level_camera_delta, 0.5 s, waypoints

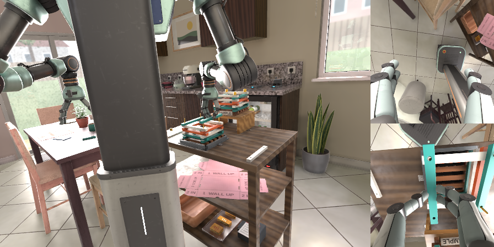R 111 236 995, 0 100 0, -70 0 72, 13, tips 0 -16 145, 12 14 147, -12 15 147. L -487 164 866, 0 100 0, 100 0 9, 126, tips 0 75 145, 12 -74 147, -12 -74 147. Base. Camera 385, -2 26 97, 100 9 0

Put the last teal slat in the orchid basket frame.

R501526501501500499487t500506498i500494499m500496499 L500500500 B500500500
